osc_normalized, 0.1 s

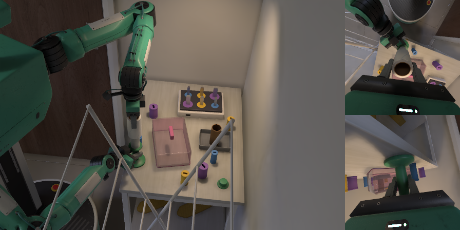R 417 287 54, 12 87 -48, -99 14 0, 29. L 416 283 251, 1 0 -100, -57 82 -1, 51. Base. Camera 1033 -545 1334, -33 61 -72, 86 51 3

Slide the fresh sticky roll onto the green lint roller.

[0.000, 0.000, 0.000, 0.000, 0.000, 0.000, 0.98, -0.001, -0.001, -0.042, 0.000, 0.000, 0.000, 0.09, 0.000, 0.000, 0.000]
